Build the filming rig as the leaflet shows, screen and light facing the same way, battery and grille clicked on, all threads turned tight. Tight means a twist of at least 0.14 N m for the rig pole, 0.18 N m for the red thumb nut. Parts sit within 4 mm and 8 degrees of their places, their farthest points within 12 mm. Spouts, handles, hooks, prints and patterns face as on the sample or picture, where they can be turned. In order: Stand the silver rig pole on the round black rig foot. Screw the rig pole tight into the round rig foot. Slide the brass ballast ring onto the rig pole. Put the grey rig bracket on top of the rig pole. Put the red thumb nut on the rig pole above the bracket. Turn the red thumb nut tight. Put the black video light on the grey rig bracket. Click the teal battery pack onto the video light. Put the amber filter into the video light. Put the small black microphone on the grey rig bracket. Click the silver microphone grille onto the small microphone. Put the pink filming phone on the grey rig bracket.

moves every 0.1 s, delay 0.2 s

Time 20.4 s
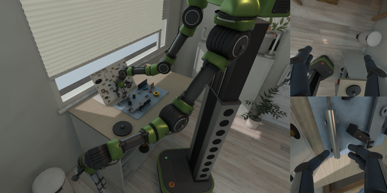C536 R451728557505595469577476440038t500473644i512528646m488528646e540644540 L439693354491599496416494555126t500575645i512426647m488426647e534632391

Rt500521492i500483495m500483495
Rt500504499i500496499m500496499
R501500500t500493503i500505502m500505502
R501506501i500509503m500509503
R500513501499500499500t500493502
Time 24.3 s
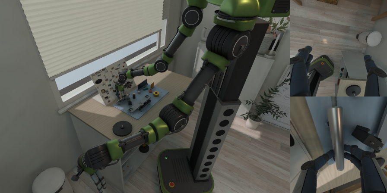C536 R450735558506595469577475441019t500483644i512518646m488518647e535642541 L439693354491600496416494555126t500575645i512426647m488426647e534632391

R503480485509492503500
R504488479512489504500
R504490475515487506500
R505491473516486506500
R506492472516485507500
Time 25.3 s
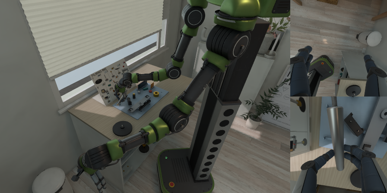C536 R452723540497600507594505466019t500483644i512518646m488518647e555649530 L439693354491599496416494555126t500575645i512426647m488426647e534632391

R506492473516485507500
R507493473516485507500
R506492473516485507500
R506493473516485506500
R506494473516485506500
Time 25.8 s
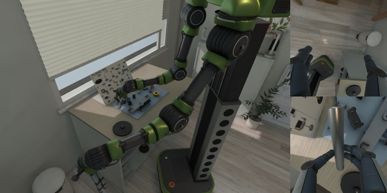C536 R454720528483594529598520492019t500483644i512518646m488518647e563650527 L439693354491600496416494555126t500575645i512426647m488426647e534632391

R506495473516485506500
R506496473516485507500
R505496473516485507500
R506498474516485507500
R506499474516485506500
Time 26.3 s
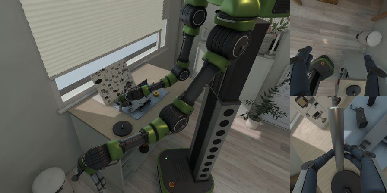C536 R455717516466582546594527520019t500483644i512518646m488518647e567650526 L439693354491600496416494555126t500575645i512426647m488426647e534632391

R507500474516485506500
R506500474516485506500
R506501474516485507500
R506502475516485507500
R506502475516485506500
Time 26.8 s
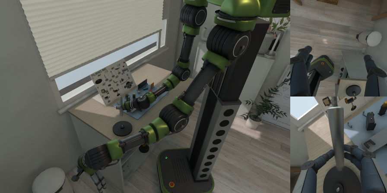C536 R457717504448565555584527548019t500483644i512518646m488518647e568650525 L439693354491599496416494555126t500575645i512426647m488426647e534632390

R506502475516485506500
R506502475516485506500
R506503475516485506500
R505502475516485506500
R505502475515485506500
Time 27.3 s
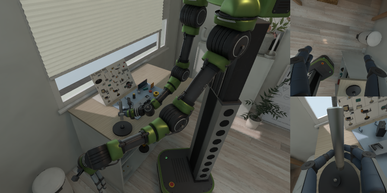C536 R459718492430545555568519571019t500483644i512518646m488518647e566650523 L439693354491599496416494555126t500575645i512426647m488426647e534632391

R506502477515486506500
R505502480513487506500
R504501484511490505500
R503501489508492503500t500516494i500484494m500483493
R503500492505495502500
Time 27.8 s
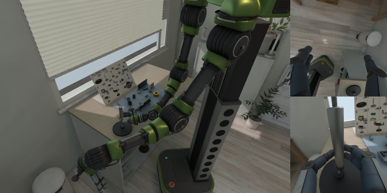C536 R460719481416526547550505587019t500483644i512518646m488518647e563649518 L439693354491599496416494555126t500575645i512426647m488426647e534632391

R502500496503497501500
hold
hold
hold
hold
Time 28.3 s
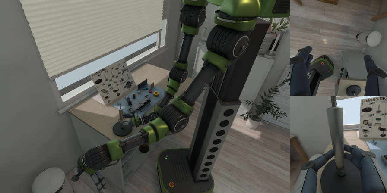C536 R460719478412521543544500590019t500482645i512518646m488518646e562649516 L439693354491600496416494555126t500575645i512426647m488426647e534632391

hold
R501499502
hold
R501499502
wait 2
R501500501
R501502501501500499500
R501503501502501499500
R501504501
R501504501
R501505500
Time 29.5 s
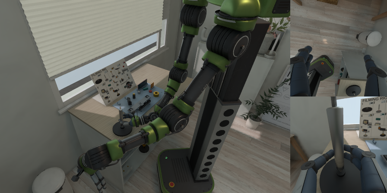C536 R460720479413521544545499590019t500482645i512518646m488518646e561649516 L439693354491599496416494555126t500575645i512426647m488426647e534632391

R501504500
R501504501
R502505501
R501499501
Rt500509496i500495499m500490497
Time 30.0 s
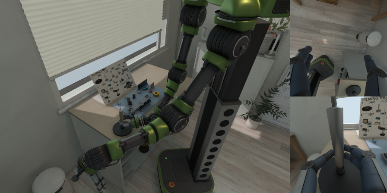C536 R460722478413521544545498589005t500489642i512510644m488512644e558648513 L439693354491599496416494555126t500575645i512426647m488426647e534632391

Ri500497500
Rt500507498i500496500m500492498
Ri500495499
Rt500507497m500492497
Rt500508496i500494498m500491497
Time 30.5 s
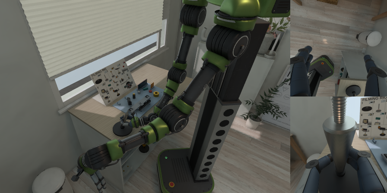C536 R460722479413521545545498589000t500496640i512504642m488506643e559648513 L439693354491599496416494555126t500575645i512426647m488426647e534632391

Rt500509496
Ri500493497
R501499501m500491496
Rt500509496
Ri500492497
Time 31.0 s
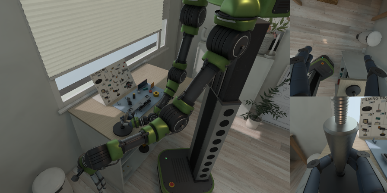C536 R460722479413521545545498589000t500498641i512504643m488505644e559648513 L439693354491600496416494555126t500575645i512426647m488426647e534632390

hold
R501499501t500509495m500491496
hold
Ri500492497
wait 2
Rt500502498i500498499m500498498
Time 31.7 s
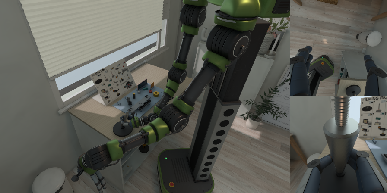C536 R460722479413521544545498589000t500498641i512504644m488504644e559648514 L439693354491600496416494555126t500575645i512426647m488426647e534632390

Rt500487503i500512502m500512502
Rt500474504i500524503m500523503
Rt500474504i500525503m500523503
Ri500516501m500517501
Rm500507500
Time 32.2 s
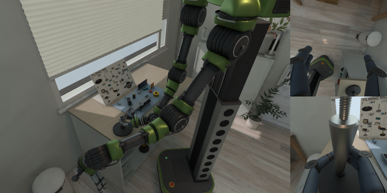C536 R460722479413521544545498589010t500487644i512513646m488514646e559648514 L439693354491599496416494555126t500575645i512426647m488426647e534632391

Rt500498500
hold
hold
R508498502498501499500t500493500i500506500m500506500
R515497502495502497500t500491500i500509500m500509500
R519495502492503495500
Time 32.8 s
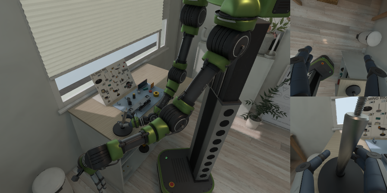C536 R460722479413521544545498589042t500470646i512529647m488529647e559648514 L439693354491599496416494555126t500575645i512426647m488426647e534632391

R516492502489505494500
R510491502486507493500
R505491501484508491500
R503491501483508490500
R502491501482508490500
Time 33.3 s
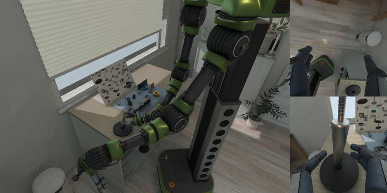C536 R466720479418533546550506586059t500461646i512538647m488538647e566650521 L439693354491599496416494555126t500575645i512426647m488426647e534632391

R502491501482509490500
R501491502482509490500
R501491502482509490500
R501491502482509490500
R501491502481509490500
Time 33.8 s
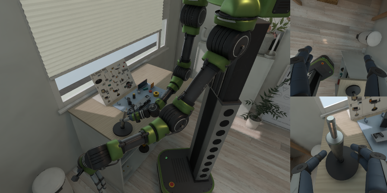C536 R467717479430557543563520575060t500461646i512538647m488538647e570651525 L439693354491600496416494555126t500575645i512426647m488426647e533632390

R501491502482509489500
R501492503482509489500
R501491502482509490500
R501492503482509490500
R501491503482509490500
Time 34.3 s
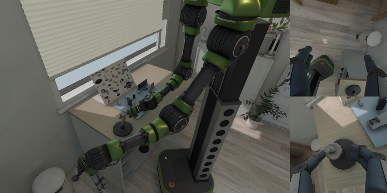C536 R467714479448580531577528557060t500461646i512538647m488538647e573651528 L439693354491600496416494555126t500575645i512426647m488426647e533632390

R500492503482509489500
R500492503482509489500
R500492503482508490500
R500492503483508491500
R500494503485507492500
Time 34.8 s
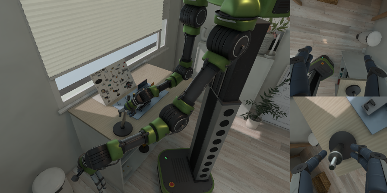C536 R468711480463592515587529539060t500461646i512538647m488538647e573651529 L439693354491599496416494555126t500575645i512426647m488426647e533632390

R500495502487506493500t500504500i500496500m500496500
R501496502491504495500t500505500i500495500m500495500
R501497501494503496500t500505500i500495500m500495500
R501498502497502498500t500505500i500495500m500495500
Rt500501500i500499500m500499500
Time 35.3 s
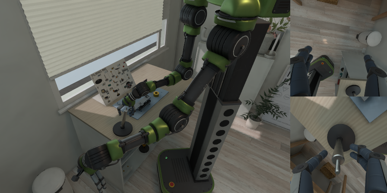C536 R467708480475597496594525523053t500465646i512534647m488534647e574651529 L439693354491599496416494555126t500575645i512426647m488426647e534632390

R501499501t500510498i500492499m500492499
Rt500502500i500497500m500497500
Rt500510497i500492498m500491498
Rt500498501i500501500m500501500
hold
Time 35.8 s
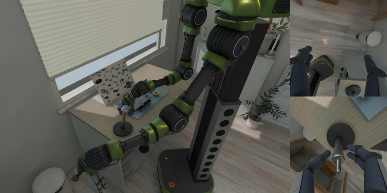C536 R468708480476597494595524521039t500472645i512528646m488528647e573651529 L439693354491599496416494555126t500575645i512426647m488426647e534632390

R500499501t500498502i500501501m500501501
R499499501499499500500t500504500i500496500m500496500
R499499502t500503500i500497500m500497500
Rt500505500i500496500m500495500
Rt500505500i500496500m500495500
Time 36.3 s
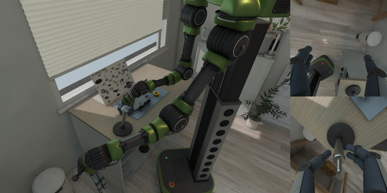C536 R467708480476597493594524522034t500474645i512526646m488525647e573651529 L439693354491599496416494555126t500575645i512426647m488426647e534632390

R501499501t500505500i500496500m500495500
Rt500505500i500496500m500495500
Rt500505500i500496500m500495500
Rt500505500i500496500m500495500
Rt500501500i500496500m500495500
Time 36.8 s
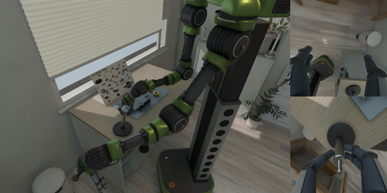C536 R467708480476597493594525522021t500481646i512520646m488519647e573651529 L439693354491599496416494555126t500575645i512426647m488426647e534632390

Ri500496501m500500499
Ri500496500m500500499
Rt500502500i500499500m500498500
Rt500508497i500496498m500493498
Rt500512495i500493497m500490497
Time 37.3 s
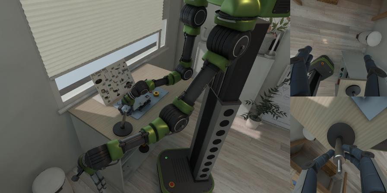C536 R467708480476597493594525522019t500481646i512517647m488518647e573651529 L439693354491599496416494555126t500575645i512426647m488426647e534632390

Rt500512495i500492497
R500499501500500499500
R498498500500500497500m500490497
R495498499501500495500i500492497
R492497498502500493500
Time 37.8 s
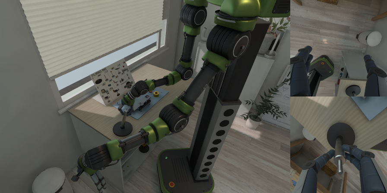C536 R467708480477597493595524522016t500483645i512516646m488517646e573651529 L439693354491599496416494555126t500575645i512426647m488426647e533632390

R489497497503500491500t500511496i500491497
R488497497503500489500
R488497497503500489500t500512495m500489496
R489498498503500490500t500513495i500490496
R492498499502500492500m500488496
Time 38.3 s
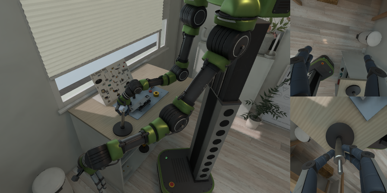C536 R463707479490599497597510522016t500483645i512516646m488516647e565650525 L439693354491599496416494555126t500575645i512426647m488426647e534632390

R497498500502500494500t500517493
R499497500i500490497m500489496
Rt500515494i500490496
Rm500488495
hold
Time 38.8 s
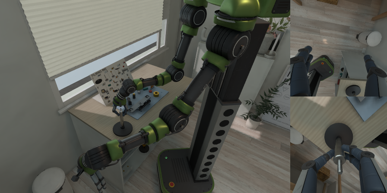C536 R460707479500600500597500523015t500483645i512516646m488516647e556649521 L439693354491599496416494555126t500575645i512426647m488426647e534632391

hold
hold
R501500501
R501501501
R501501501
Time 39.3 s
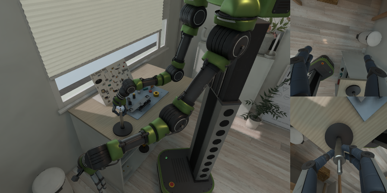C536 R460707478500600500597500523015t500483645i512515646m488516646e555648520 L439693354491600496416494555126t500575645i512426647m488426647e534632391

R501501501
R502502501
R502503501
hold
R501499501
hold
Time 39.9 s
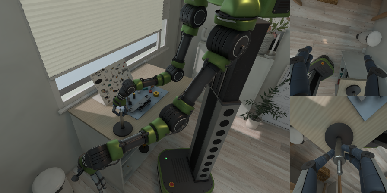C536 R460708478500600500597500523015t500483645i512515646m488516646e555648520 L439693354491599496416494555126t500575645i512426647m488426647e534632391

hold
hold
hold
hold
R502500502500521500500t500508498i500494498m500493498
R501500503500542500500t500501500i500499500m500499500
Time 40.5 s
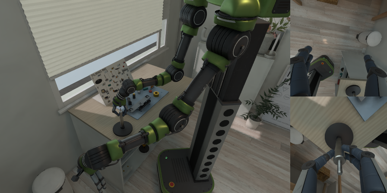C536 R460707478500600500597500523015t500483645i512516646m488516646e555648520 L439693354491599496416494555126t500575645i512426647m488426647e534632391

R501500503500558500500t500501500i500499500m500499500
R500500503501562500500t500501500i500499500m500499500
R501500503501564500500
R501500502501564500500
R501499502501564500500t500502499m500498499
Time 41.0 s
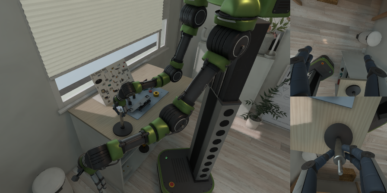C536 R460708479501600499590499456018t500482646i512516646m488517647e552647517 L439693354491599496416494555126t500575645i512426647m488426647e534632391

R501499502501564500500t500499499i500502500m500501499
R502499502501563500500t500497499i500505500m500503499
R502499502501560500500t500496499i500505499
R502498501501543500500t500498500i500504499m500502499
Ri500501500m500501500
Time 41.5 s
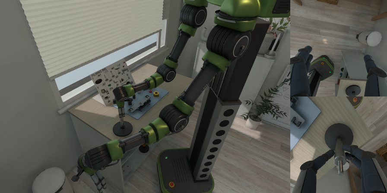C536 R460708479499600499505499400024t500479645i512520646m488520646e536640506 L439693354491599496416494555126t500575645i512426647m488426647e534632391

R501499500500489499500
R500499500500461499500t500499501i500500501
R500499500500442500500
R501499501500436500500i500501500
R501499501499435500500t500499500
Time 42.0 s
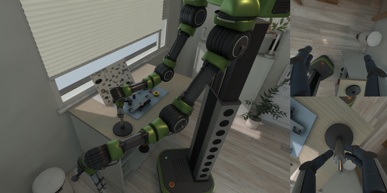C536 R460708479500600500523500403027t500478645i512521646m488522646e538641507 L439693354491600496416494555126t500575645i512426647m488426647e534632391

R500500501499435500500
R500500501499435501500
R500500501499435501500t500503500i500498500m500498500
R501499501499436501500t500505500i500496500m500496500
R500499501499440501500
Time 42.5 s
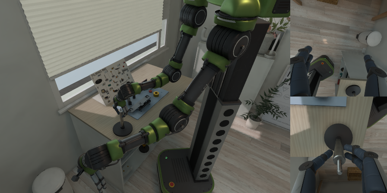C536 R460708479501600500591499458028t500477645i512522646m488522646e549646514 L439693354491600496416494555126t500575645i512426647m488426647e534632391

R500499501499472501500t500502499i500499500m500499500
R500499501500513501500t500510496i500494498m500494498
R502500502500546500500t500517493i500488496m500488496
R502499502501561501500t500519491i500487495m500486495
R502499502501565501500
